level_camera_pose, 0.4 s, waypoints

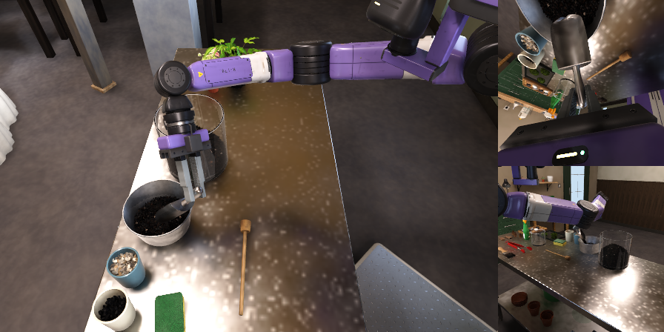R -133 626 453, 16 75 -64, 69 38 62, 21. Camera 837, -1 76 65, 100 1 0
R467656363516575436569538562021

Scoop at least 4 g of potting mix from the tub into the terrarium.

R464666366514576437569538561000
